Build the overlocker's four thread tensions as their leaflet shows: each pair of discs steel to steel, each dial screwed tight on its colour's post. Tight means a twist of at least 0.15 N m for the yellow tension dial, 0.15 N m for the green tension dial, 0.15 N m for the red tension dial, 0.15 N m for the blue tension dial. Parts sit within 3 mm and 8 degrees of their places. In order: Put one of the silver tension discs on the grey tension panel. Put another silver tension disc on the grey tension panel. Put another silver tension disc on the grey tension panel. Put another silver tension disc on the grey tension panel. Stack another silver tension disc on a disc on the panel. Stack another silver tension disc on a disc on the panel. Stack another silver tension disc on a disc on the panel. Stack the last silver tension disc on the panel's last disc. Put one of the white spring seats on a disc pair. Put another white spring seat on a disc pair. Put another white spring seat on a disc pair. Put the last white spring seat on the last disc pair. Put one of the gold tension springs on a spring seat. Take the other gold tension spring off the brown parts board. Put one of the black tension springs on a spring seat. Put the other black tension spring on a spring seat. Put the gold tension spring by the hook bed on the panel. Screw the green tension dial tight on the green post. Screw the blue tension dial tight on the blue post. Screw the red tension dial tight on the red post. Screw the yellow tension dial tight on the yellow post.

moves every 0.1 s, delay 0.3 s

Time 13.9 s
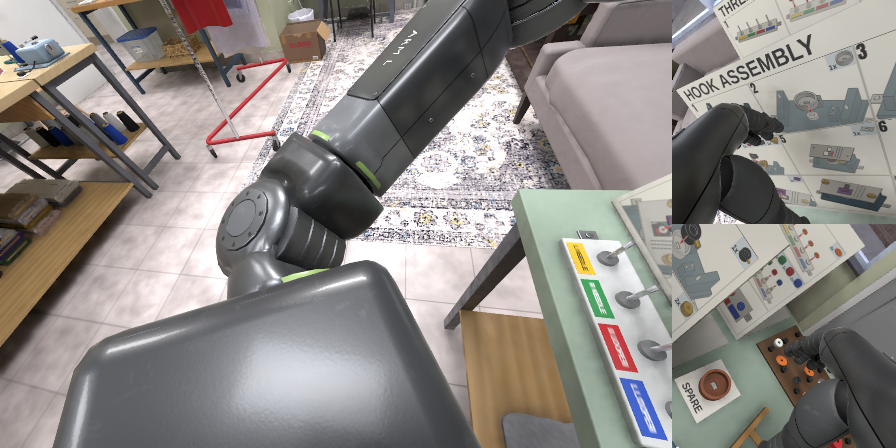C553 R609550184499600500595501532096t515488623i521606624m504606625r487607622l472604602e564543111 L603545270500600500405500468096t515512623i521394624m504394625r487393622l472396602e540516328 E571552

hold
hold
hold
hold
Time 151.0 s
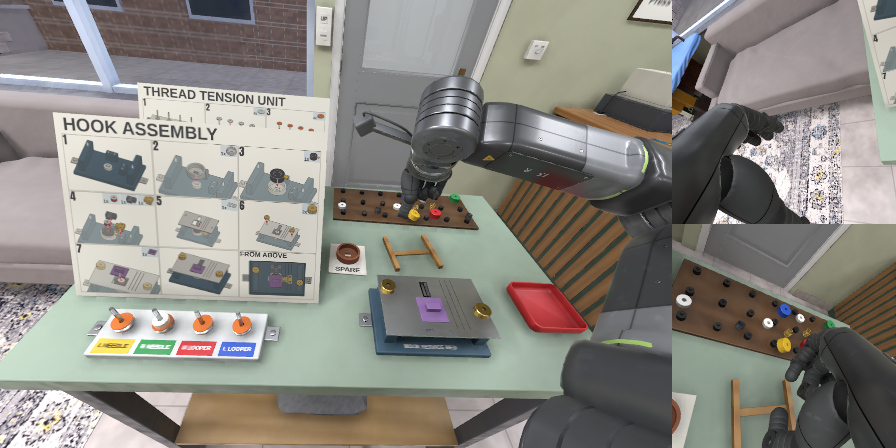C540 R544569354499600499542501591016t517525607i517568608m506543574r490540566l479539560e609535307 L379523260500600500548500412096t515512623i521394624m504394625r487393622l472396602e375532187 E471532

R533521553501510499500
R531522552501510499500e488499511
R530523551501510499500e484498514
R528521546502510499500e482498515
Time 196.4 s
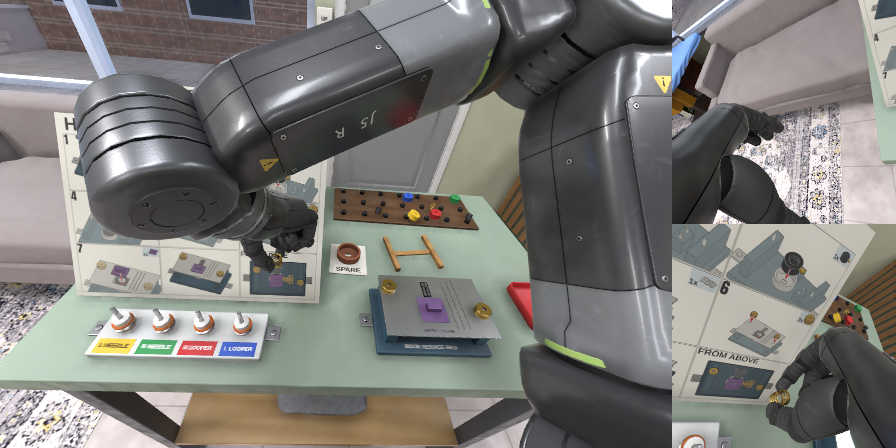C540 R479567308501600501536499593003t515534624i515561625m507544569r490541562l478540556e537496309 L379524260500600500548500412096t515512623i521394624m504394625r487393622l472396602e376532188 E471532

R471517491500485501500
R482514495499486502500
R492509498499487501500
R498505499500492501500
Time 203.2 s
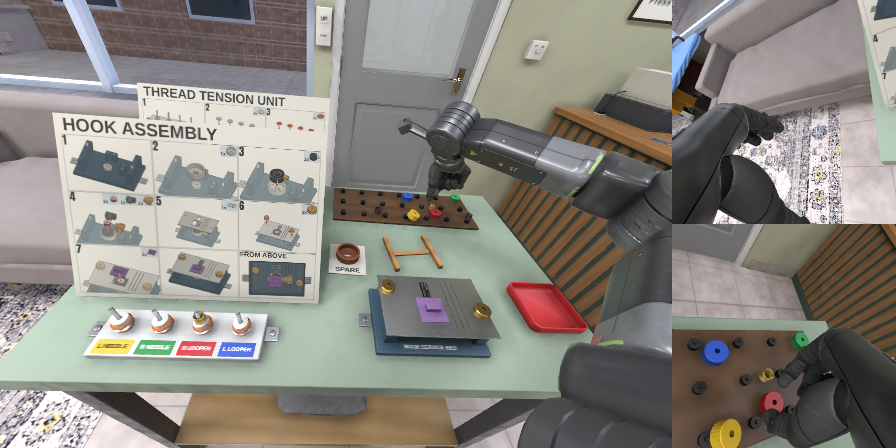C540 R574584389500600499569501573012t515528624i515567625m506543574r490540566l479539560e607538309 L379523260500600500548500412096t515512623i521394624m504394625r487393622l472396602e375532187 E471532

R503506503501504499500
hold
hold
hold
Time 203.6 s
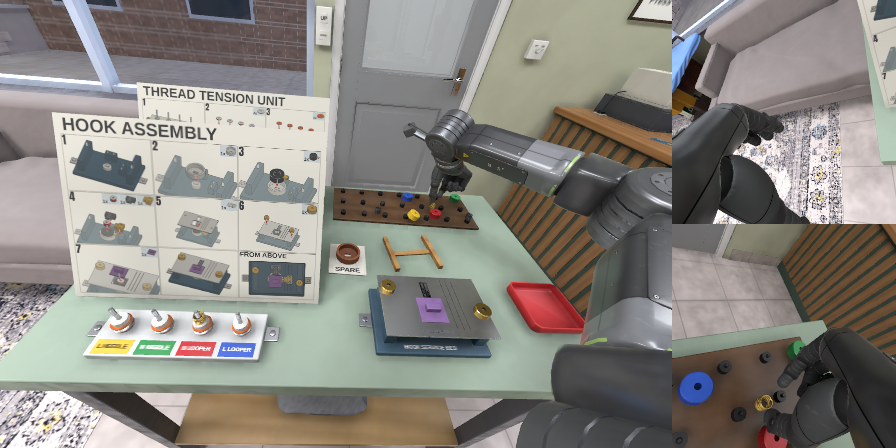C540 R578589394500600499575501566012t515528624i515567625m506543574r490540566l479539560e605538311 L379523260500600500548500412096t515512623i521394624m504394625r487393622l472396602e375532187 E471532

hold
R498505499
R497511498
R498513499
R500510499
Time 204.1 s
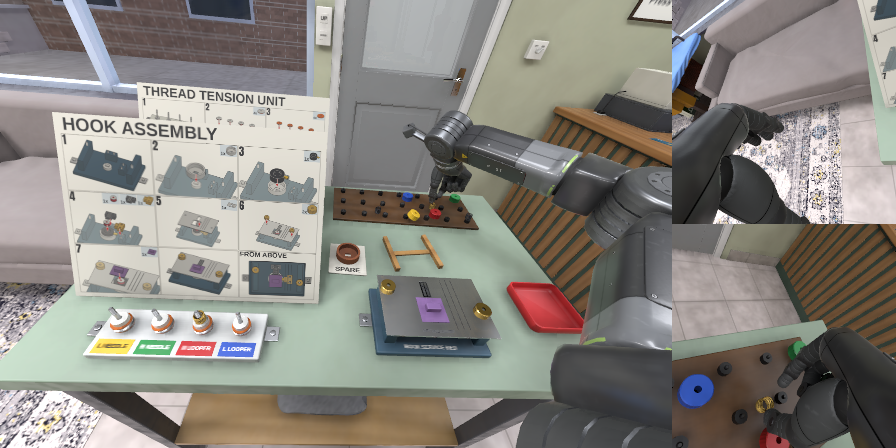C540 R578590395500600500575500566012t515528624i515567625m506543574r490540566l479539560e604539312 L379523260500600500548500412096t515512623i521394624m504394625r487393622l472396602e375532187 E471532

R500507499
R500504499
hold
hold
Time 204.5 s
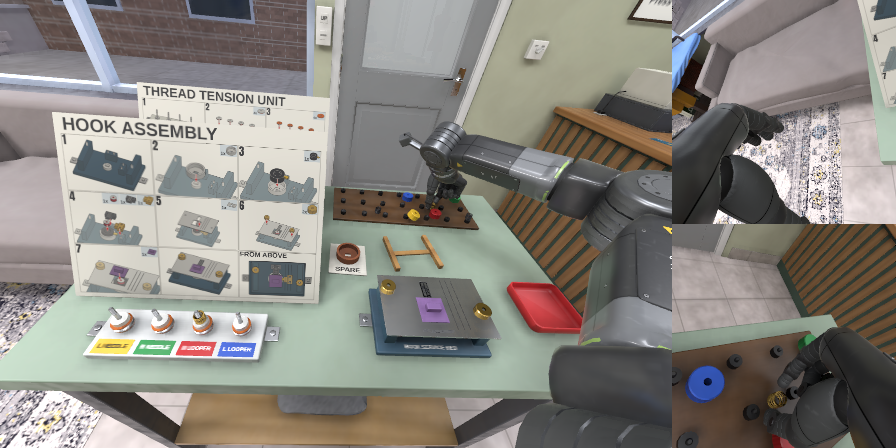C540 R578595394500600500575500566012t515528624i515567625m506543574r490540566l479539560e604540312 L379523260500600500548500412096t515512623i521394624m504394625r487393622l472396602e375532187 E471532

hold
Rt500505500i500496500
hold
Rt500505500i500496500
Rt500501500i500499500
Rt500504499i500497499m500500498r500500499l500500499
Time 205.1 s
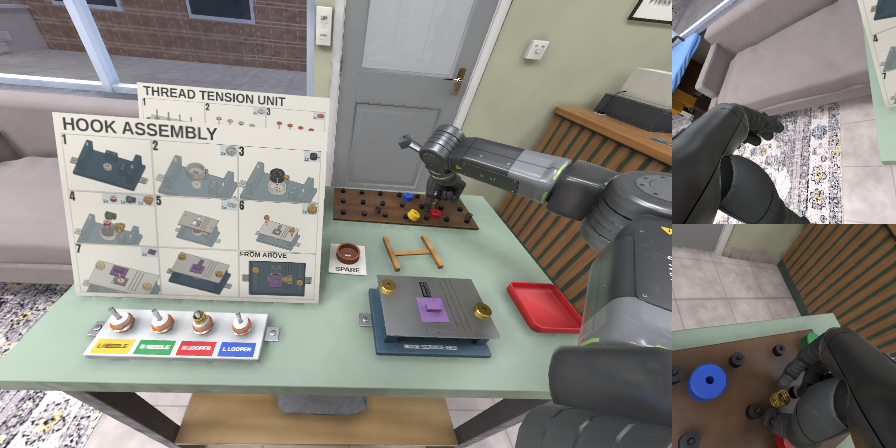C540 R578596395500600500575500566008t515530625i515564625m506543574r490540566l479539560e604540313 L379523260500600500548500412096t515512623i521394624m504394625r487393622l472396602e375532187 E471532

Ri500497499m500500497r500501498l500500498
Rr500500497l500500497
Rm500500497
R500496499r500500498
R500492499
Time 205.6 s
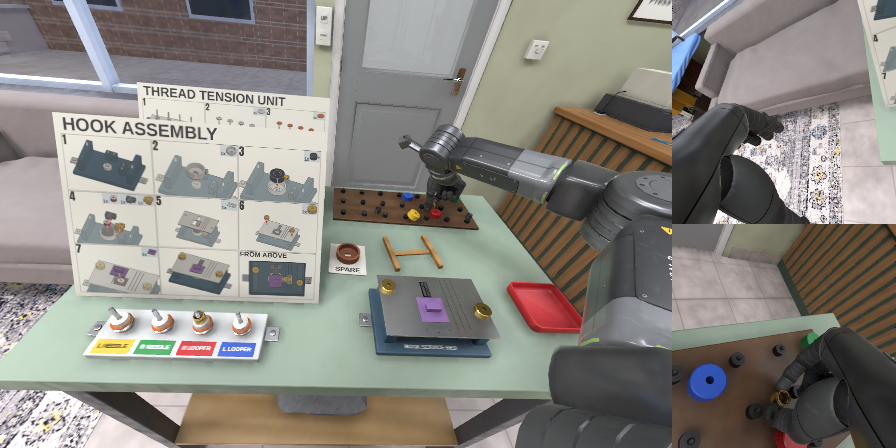C540 R578596395500600500575500566003t515534624i515561625m506543573r490540565l479539559e604540313 L379523260500600500548500412096t515512623i521394624m504394625r487393622l472396602e375532187 E471532

R497486496500498500500m500500499l501500499
R493479490500495500500i500499500
R486476481500493500500
R477476471500492500500
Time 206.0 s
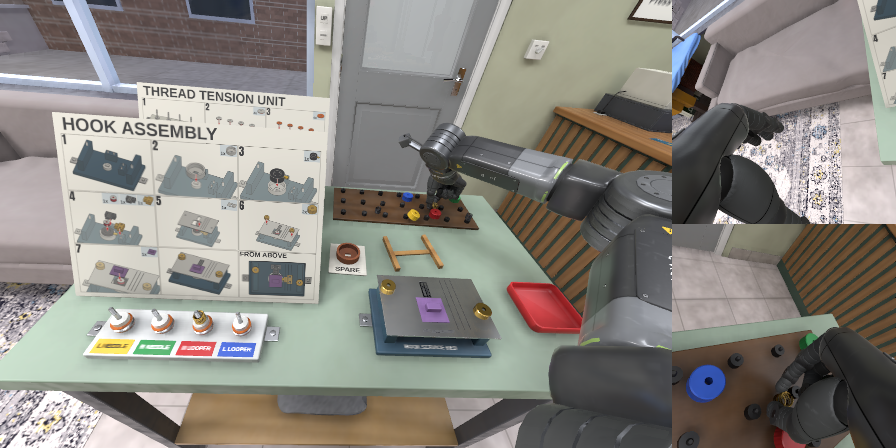C540 R577594394500600500575500566002t515535624i516560624m506544570r490540562l478539556e604540312 L379523260500600500548500412096t515512623i521394624m504394625r487393622l472396602e375532187 E471532

R469477461500491500500t500501500
R463476454500491500500e507495492
R461477450500491500500e503492495
R460478448499491500500i500499500e498490499
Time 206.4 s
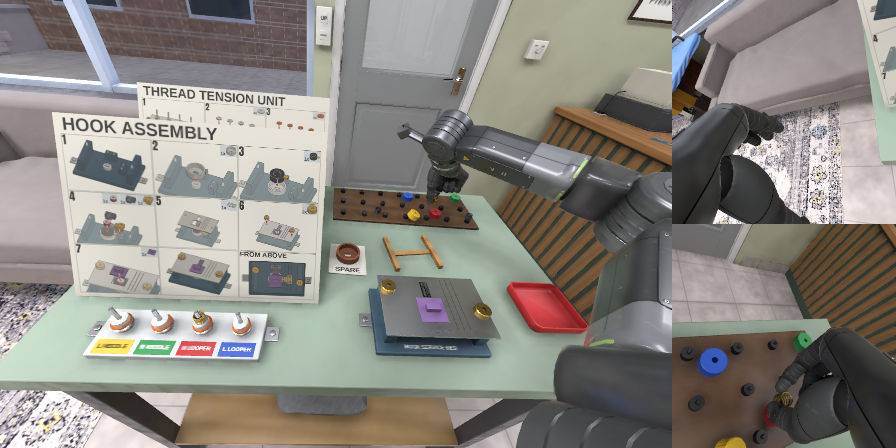C540 R570584385500600500568500574002t515535624i516560625m506544569r491540562l479539556e608539308 L379523260500600500548500412096t515512623i521394624m504394625r487393622l472396602e375532187 E471532

R460480447499491500500e497490501
R460481448499491500500t500502500e491484504
R459482448499490500500i500498500
R459484448499490500500
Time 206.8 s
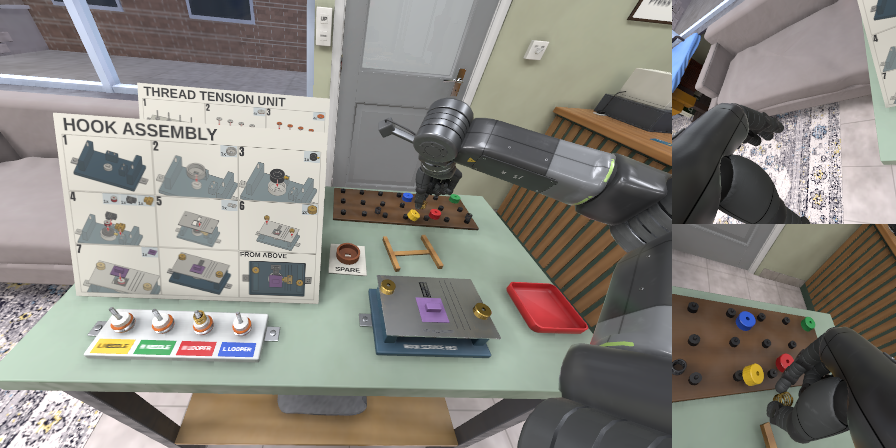C540 R553575364500600501557499582001t515535624i516560625m506544569r491540562l479539556e609536307 L379523260500600500548500412096t515512623i521394624m504394625r487393622l472396602e375532188 E471532

R458487448499491500500t500502499
R456489450499491500500e467467511
R452493451498491500500t500501500e459456507
R450496453498491501500m500500501r499500501l500500501e452455504
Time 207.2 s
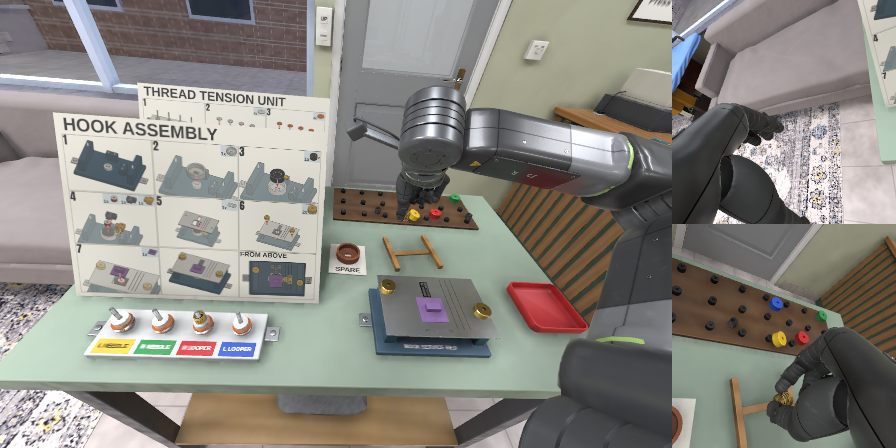C540 R536568342500600502545498589001t515536624i516560625m506543569r491540562l479539556e601526311 L379523260500600500548500412096t515512623i521394624m504394625r487393622l472396602e375532188 E471532

R448500456499491501500i500499500m500500502e444463506
R446504460499490500500t500501500e437471506
R443509464499490500500r500500501l500500501e432478505
R441513468499491501500m500500501r500500501e429485502
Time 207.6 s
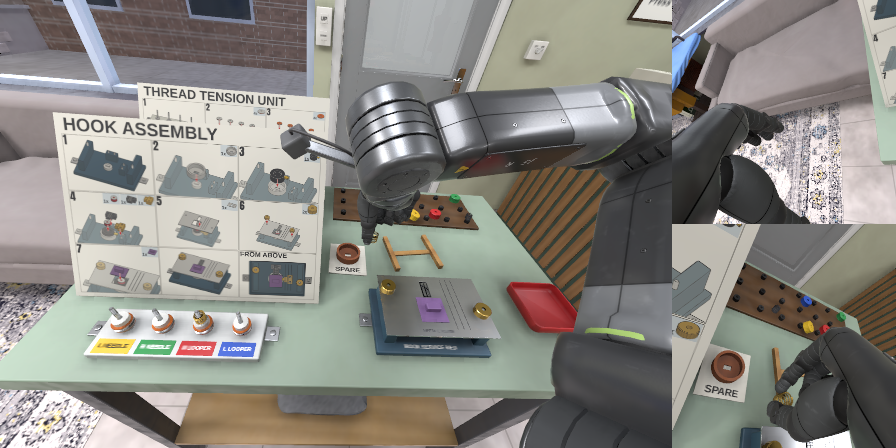C540 R518566325500600501534499594001t515536624i516560625m506543569r490540562l479539556e587513313 L379523260500600500548500412096t515512623i521394624m504394625r487393622l472396602e375532188 E471532

R443515472499491501500m500500501l500500501e433492500
R448517476499491501500r500500501e440499498
R455517481499490501500m500500501e451504498
R465516486499490501500
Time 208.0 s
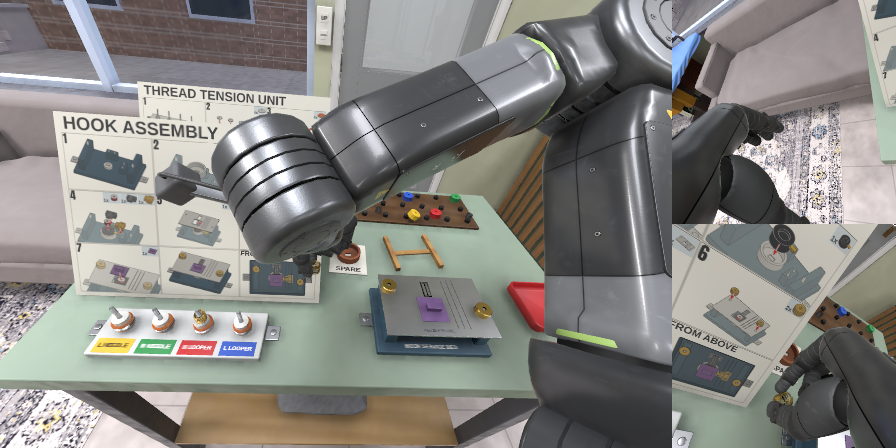C540 R491570308501600501519499598001t515535624i516560625m506543571r490540563l478539557e552501315 L379523260500600500548500412096t515512623i521394624m504394625r487393622l472396602e376532188 E471532

R476514491499491501500
R487512495499492501500
R495507498500494501500
R500502499500497501500
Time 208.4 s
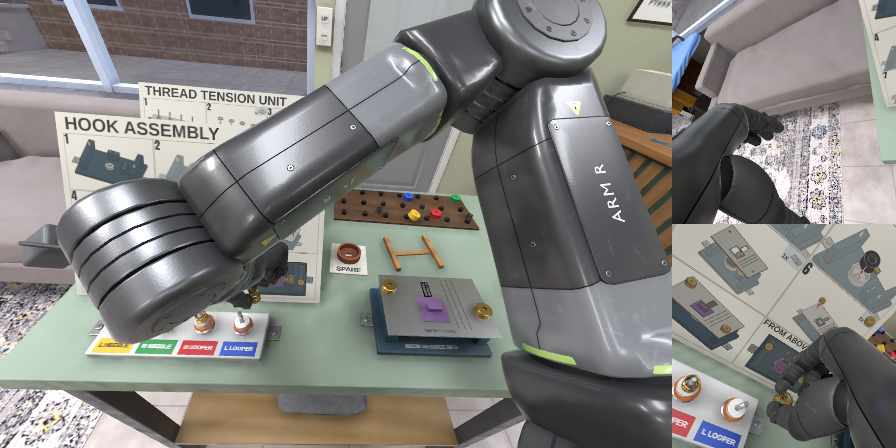C540 R475576302501600501507499600001t515535624i516560625m506543572r490540564l478539558e537503314 L379523260500600500548500412096t515512623i521394624m504394625r487393622l472396602e376532188 E471532

hold
Rl501500501
Rr500500501
R506498501500503500500
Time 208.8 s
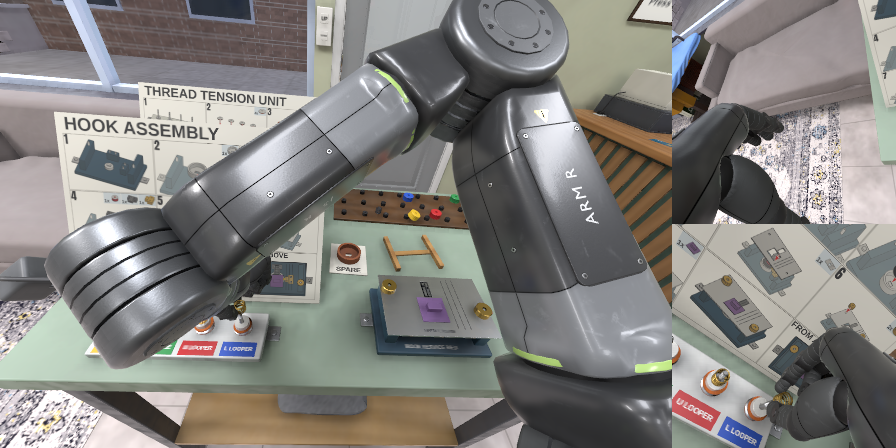C540 R471580300500600500498500600001t515535624i516560625m506543572r490540564l478539558e534505315 L379523260500600500548500412096t515512623i521394624m504394625r487393622l472396602e376532188 E471532

R516496503500508500500t499500500i500499500r500500499l500500499
R527492505500512500500t500499500i500501500r500500499
R536489507500514500500t500498500i500502500
R545487512500514500500t501497500i500503500e539493501
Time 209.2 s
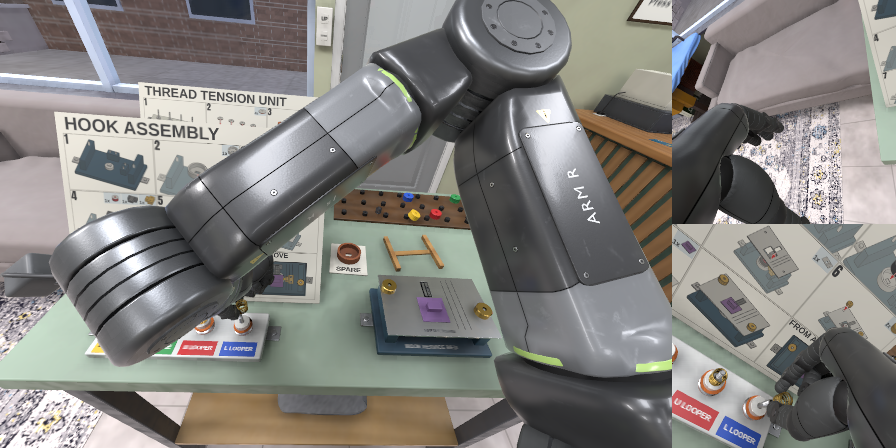C540 R474579301500600500504500600001t515535624i516560626m506543572r490540565l479539559e536505315 L379523260500600500548500412096t515512623i521394624m504394625r487393622l472396602e376532188 E471532

R554485518500514500500t500493500i499507500m500500501r500500501l500500501e553496501
R558485523500513500500i499505500e561503500
R558488527500513500500t500495500m500500501r500500502e564509498
R556491530500514499500i500501500l501500501
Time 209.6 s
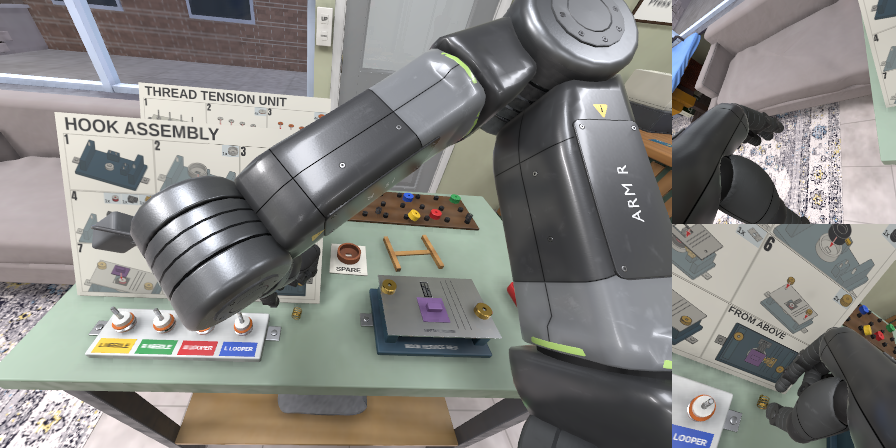C540 R492574306500600500524500597006t515532625i516563626m506543573r490540564l478539558e553503316 L379524260500600500548500412096t515512623i521394624m504394625r487393622l472396602e376532188 E471532

R556493534500514499500
R554496536500513499500
R553498538500514499500e552529489
R552501540501514499500e546531488
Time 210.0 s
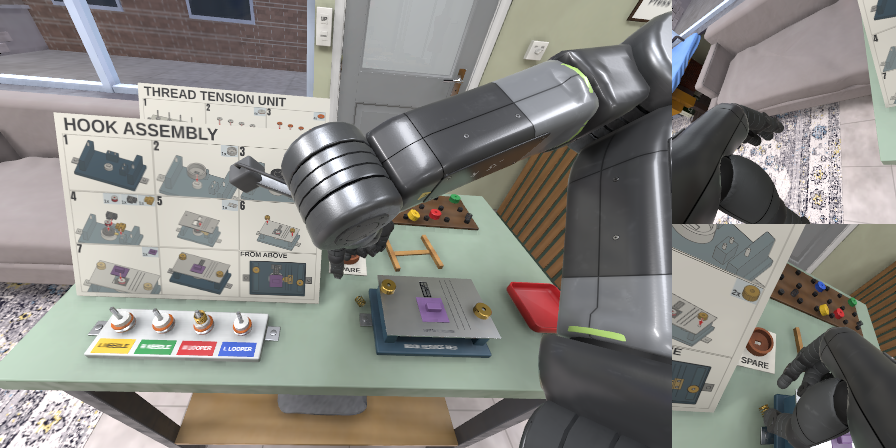C540 R513571317499600500541500591012t515527624i515566625m506544574r490540566l479539559e574507315 L379523260500600500548500412096t515512623i521394624m504394625r487393622l472396602e375532188 E471532

R550503541501513499500e540531487
R551505542501514499500e534531487
R551506542501514499500e529530487
R551507541501514499500e523527488
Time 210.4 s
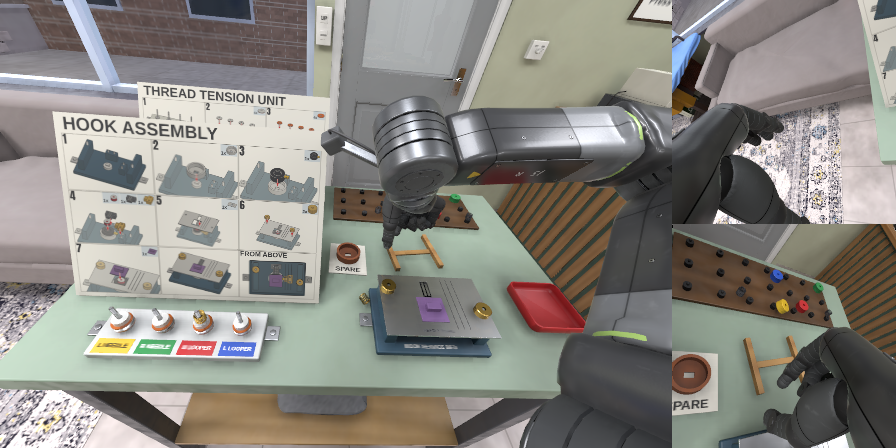C540 R538571335499600499560501580012t515527624i515566625m506544574r490540566l479539559e601523309 L379523260500600500548500412096t515512623i521394624m504394625r487393622l472396602e375532188 E471532

R550508542501514499500e518523490
R549509541501514499500e513518492
R549510541501514499500e509514494
R550511541501514499500e505511497
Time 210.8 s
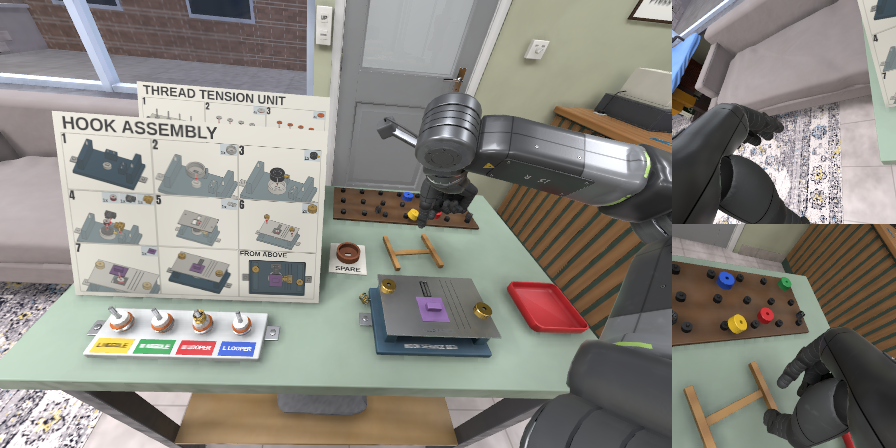C540 R556573350499600499573501568012t515527624i515566625m506544574r490540566l479539559e610532305 L379523260500600500548500412096t515512623i521394624m504394625r487393622l472396602e375532188 E471532

R550511541501513499500e502511501
R550513539501513499500e499507503
R547514536501514499500
R540513532501514499500
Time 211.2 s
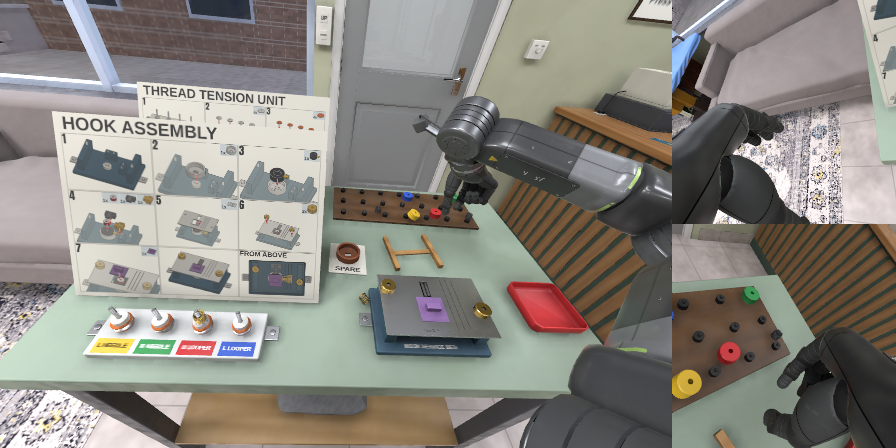C540 R580579370499600499587501550012t515527624i515566625m506544574r490540566l479539559e614540302 L379523260500600500548500412096t515512623i521394624m504394625r487393622l472396602e375532187 E471532

R533512526501513499500
R523511518501512499500
R513511510501512499500
R505508504501509499500
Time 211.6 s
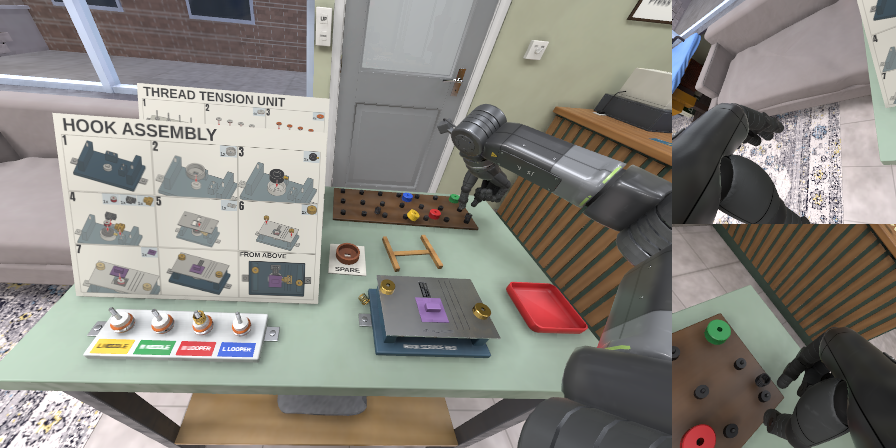C540 R596585382499600499594501534012t515527624i515566625m506544574r490540566l479539559e612541305 L379523260500600500548500412096t515512623i521394624m504394625r487393622l472396602e375532187 E471532

R502503501
hold
hold
hold
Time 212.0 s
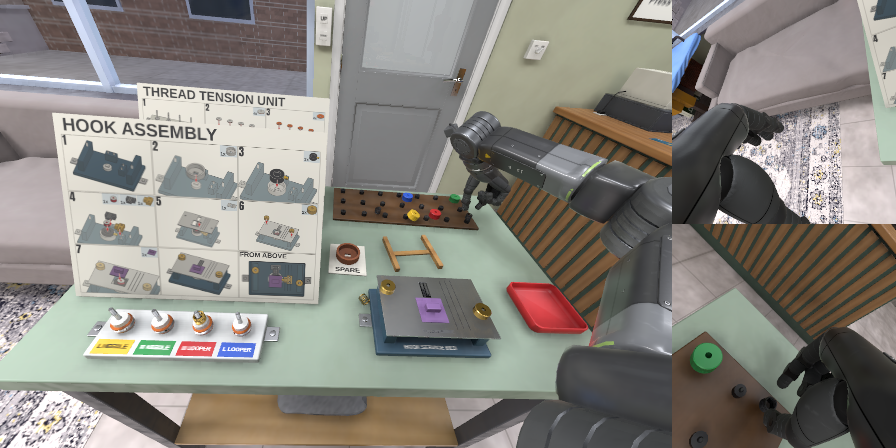C540 R601589386500600500598500519012t515527624i515566625m506544574r490540566l479539559e608540308 L379523260500600500548500412096t515512623i521394624m504394625r487393622l472396602e375532187 E471532

hold
hold
hold
R499498499
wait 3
R500506498
R500512496
R501513497
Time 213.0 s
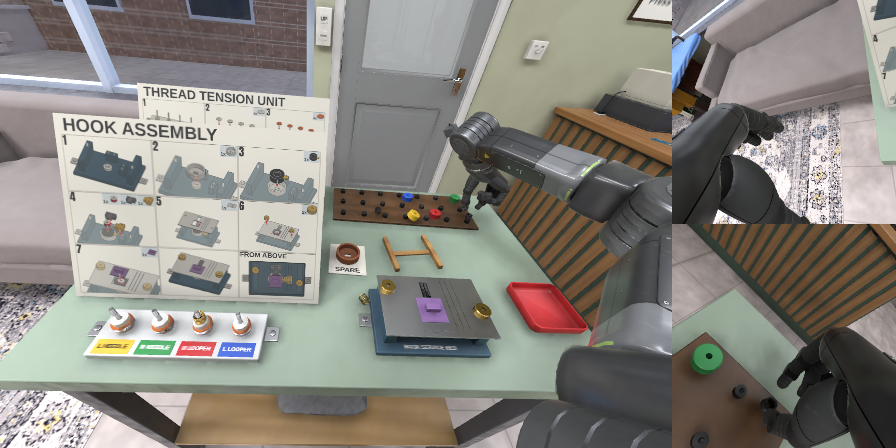C540 R601589386500600500598500519012t515527624i515566625m506544574r490540566l479539559e608540309 L379523260500600500548500412096t515512623i521394624m504394625r487393622l472396602e375532187 E471532

R501510498
R500507499
R500504499
hold
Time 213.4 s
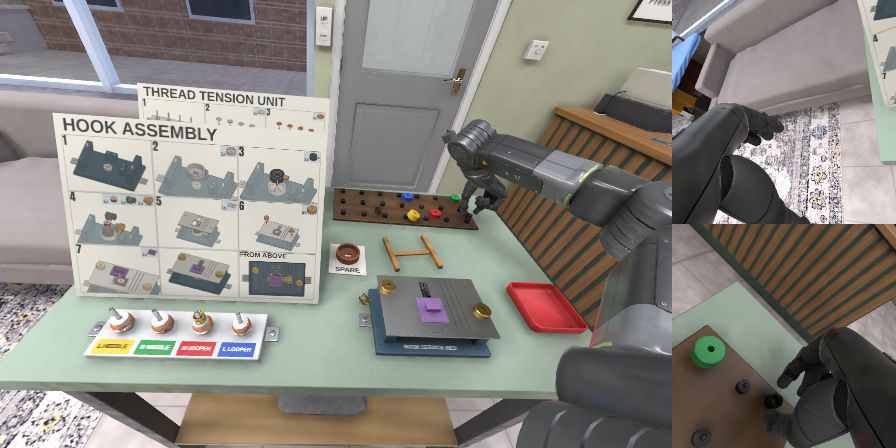C540 R601594386500600500598500519012t515527624i515566625m506544574r490540566l479539559e609542308 L379523260500600500548500412096t515512623i521394624m504394625r487393622l472396602e375532187 E471532

hold
R500499499
hold
Rt500504500i500497500
